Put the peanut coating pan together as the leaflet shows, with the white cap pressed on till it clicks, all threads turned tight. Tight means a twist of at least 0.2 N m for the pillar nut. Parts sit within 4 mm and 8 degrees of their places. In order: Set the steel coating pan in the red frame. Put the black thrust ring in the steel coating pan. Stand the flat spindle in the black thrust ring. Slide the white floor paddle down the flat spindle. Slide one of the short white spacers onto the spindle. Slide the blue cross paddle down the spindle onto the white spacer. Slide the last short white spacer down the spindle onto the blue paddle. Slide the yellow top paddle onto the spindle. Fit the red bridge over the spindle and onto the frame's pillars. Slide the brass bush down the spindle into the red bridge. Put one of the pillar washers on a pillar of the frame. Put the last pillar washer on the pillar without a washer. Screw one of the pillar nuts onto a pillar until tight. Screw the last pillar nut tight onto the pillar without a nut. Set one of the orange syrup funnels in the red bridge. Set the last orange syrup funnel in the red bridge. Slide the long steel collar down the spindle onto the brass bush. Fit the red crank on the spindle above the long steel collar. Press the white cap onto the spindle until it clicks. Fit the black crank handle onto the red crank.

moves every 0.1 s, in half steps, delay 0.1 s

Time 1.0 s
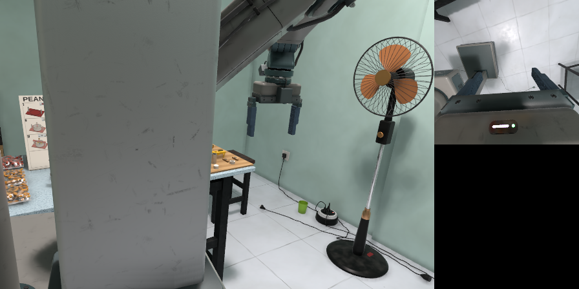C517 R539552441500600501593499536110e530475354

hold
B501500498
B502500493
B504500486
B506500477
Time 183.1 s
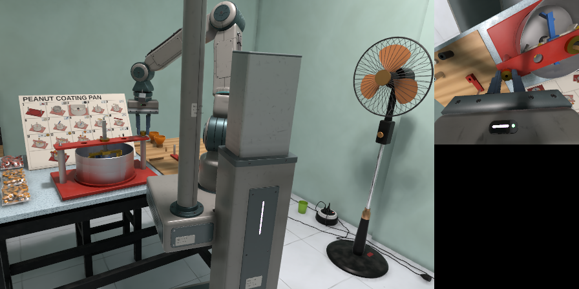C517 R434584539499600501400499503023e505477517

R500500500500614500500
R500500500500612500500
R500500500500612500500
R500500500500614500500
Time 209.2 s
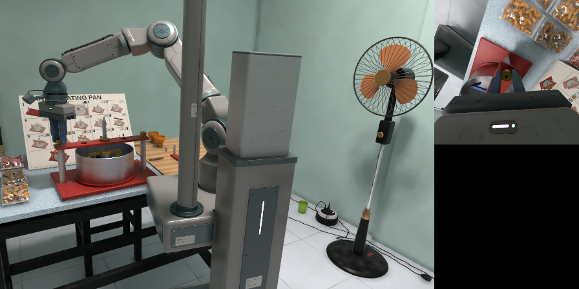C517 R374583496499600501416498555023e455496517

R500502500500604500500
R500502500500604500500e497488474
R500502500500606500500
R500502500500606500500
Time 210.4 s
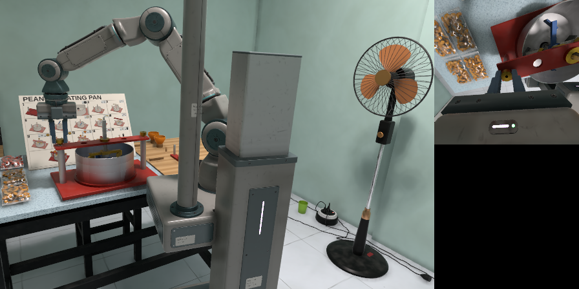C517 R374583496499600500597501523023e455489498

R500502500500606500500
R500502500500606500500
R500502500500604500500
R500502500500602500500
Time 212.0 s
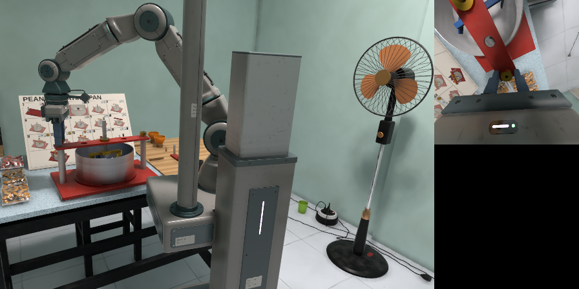C517 R374584496498600500524501403034e454487487

R500498500500464500500
R500498502500432500500
R500498502500406500500
R500500500500392500500
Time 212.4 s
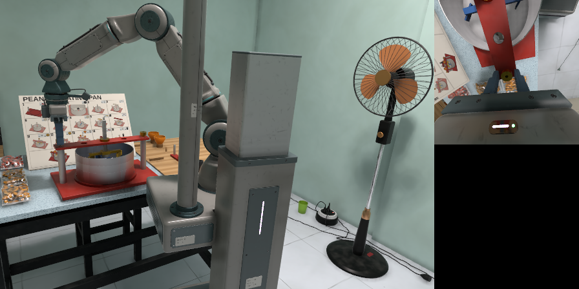C517 R374583496498600500564501423034e455487490

R500500500500388500500e502504534
R500500500500388500500
R500500502500386500500
R500500498500386500500
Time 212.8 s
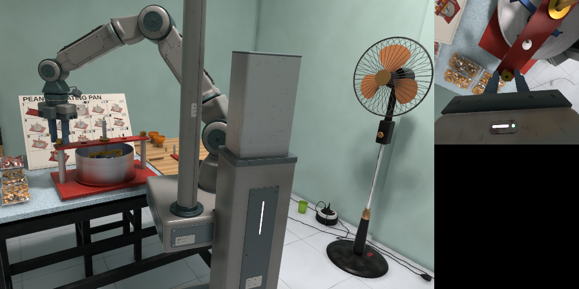C517 R374584496499600500600501506034e455488496

R500500500500386500500
R500500500500386500500
R500500500500386498500
R500500498500388498500
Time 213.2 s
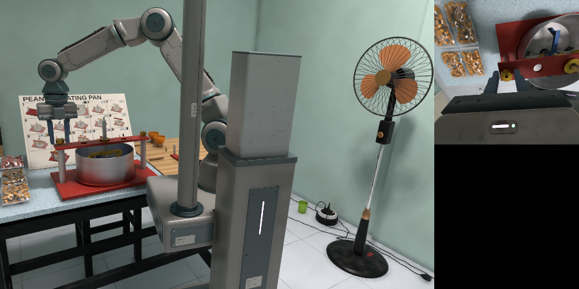C517 R374584496500600501562500579034e455490502

R500500500500388500500e500512536
R500498500500386500500
R500500500500386500500
R500500498500386500500
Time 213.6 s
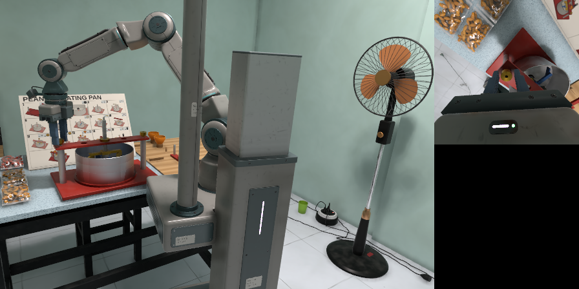C517 R374584496499600501493499600034e455492509

R502500500500386498500
R502500500500388498500
R500500500498388500500
R502500500498386500500e501522540
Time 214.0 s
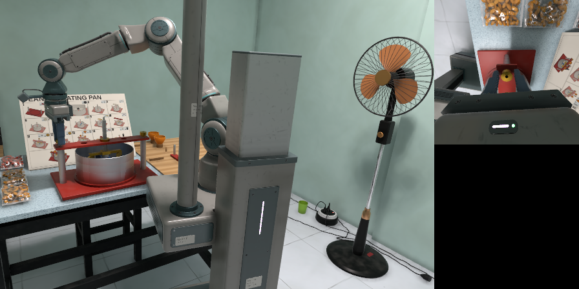C517 R374584496499600501415499553034e455496516

R502500500500386500500
R500500500500386500500
R500500500500386500500
R502500502500388500500
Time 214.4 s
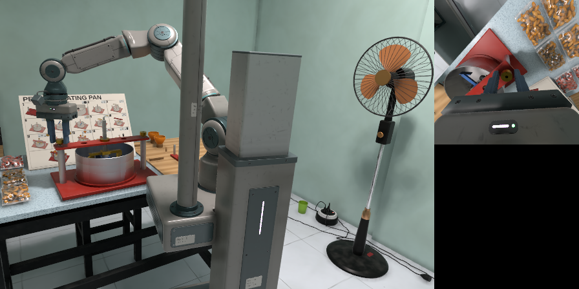C517 R374584496499600501402499482034e455501524

R502500500500394500500e498532535
R500500500500404500500
R500502500500422500500
R500500500500442500467
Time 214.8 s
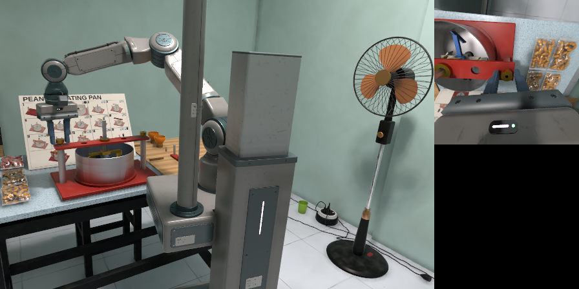C517 R375584496498600501437500422034e454507530

R502500500500468500500
R500500500
hold
R500500500500508500500
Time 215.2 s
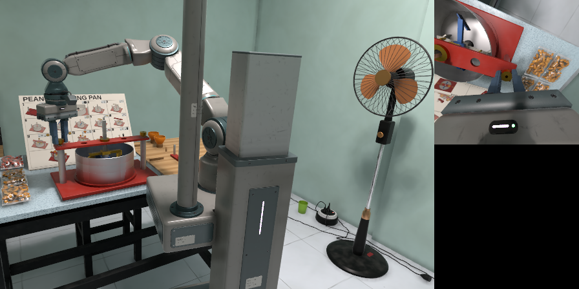C517 R375584496498600501449500414023e454508531

R500500500500536500500
R500500500500568500500
R500500500500594500500e502476477
R500500500500608500500
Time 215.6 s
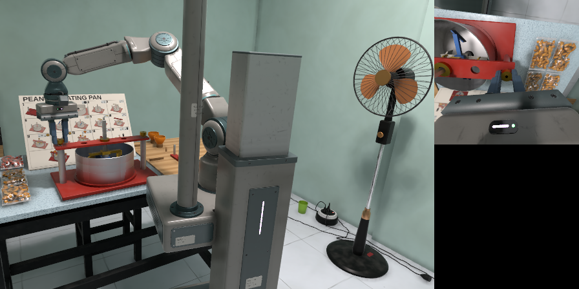C517 R375584496499600501417499445023e455504527

R500500500500612500500
R500500500500614500500
R500500500500614500500
R500500500500614500500e500480467
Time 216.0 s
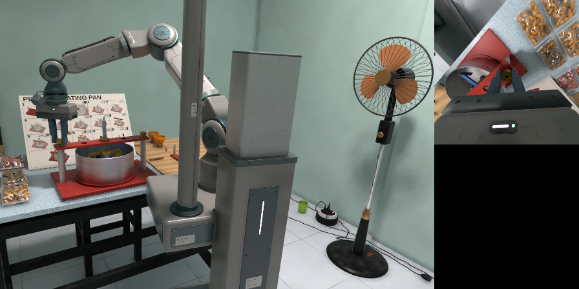C517 R374584496499600501403499525023e455498520

R500500500500614500500
R500500500500612500500
R500500500502612500500
R500500500502614500500
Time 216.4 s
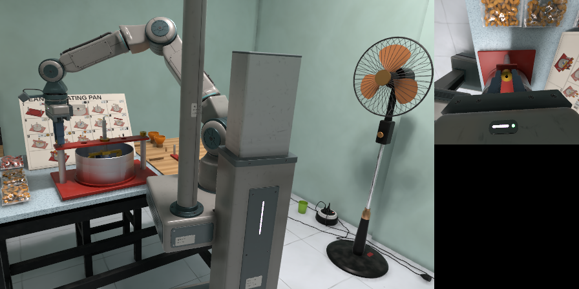C517 R374584496500600501464499593023e455494512

R500500500500614500500e499486472
R500500500500614500500
R500500500502614500500
R500500500502614500500
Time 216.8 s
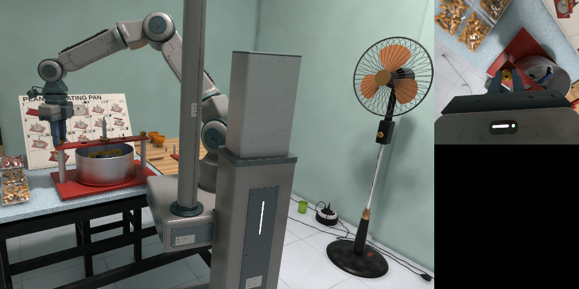C517 R374584496500600500536500593023e455491506

R500500500500612500500
R500500500500612500500
R500500500502614500500
R500500500502614500500e500494476
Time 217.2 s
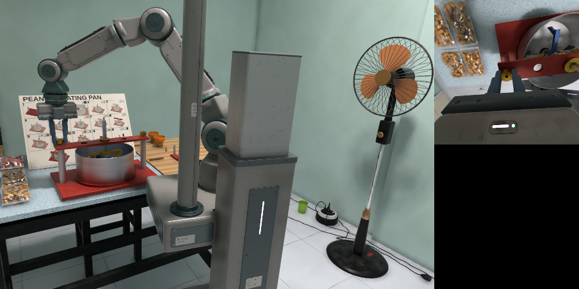C517 R374584496499600500593501536023e455489499

R500500500500614500500
R500500500500614500500
R500500500502614500500
R500500500500612500500
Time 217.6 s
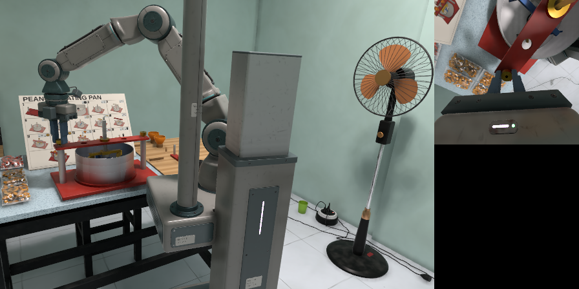C517 R374584496499600500583501445023e455488493

R500500500500606500500
R500500500502596500500
R500500500500578500500
R500500500500558500500
